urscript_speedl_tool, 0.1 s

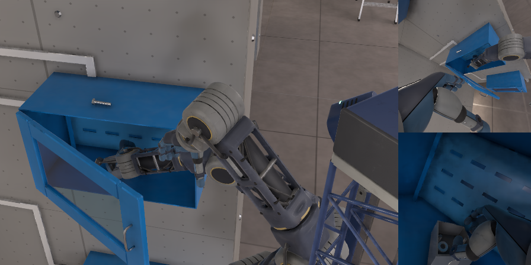R -266 992 1222, -37 85 38, 12 -37 92, 18, tips 14 18 90, 14 61 91, 5 36 62, -9 34 55. L -24 585 691, 0 100 0, 54 0 -84, 81, tips 13 10 103, 18 -89 104, 3 -89 105, -11 -90 102. Camera 2234, 0 59 81, 100 0 0

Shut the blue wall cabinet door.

speedl(in_tool([0.043, -0.114, -0.190, 0.30, 0.24, -0.24]), a=5) # right
rq_move(190) # right
set_thumb([-0.004, -0.051, 0.010]) # right
set_index([-0.005, 0.060, 0.015]) # right
set_middle([0.000, 0.000, 0.000]) # right
set_ring([0.000, 0.000, 0.000]) # right
speedl(in_tool([0.000, 0.000, 0.000, 0.00, 0.00, 0.00]), a=5) # left
rq_move(0) # left
set_thumb([0.000, 0.000, 0.000]) # left
set_index([0.000, 0.000, 0.000]) # left
set_middle([0.000, 0.000, 0.000]) # left
set_ring([0.000, 0.000, 0.000]) # left
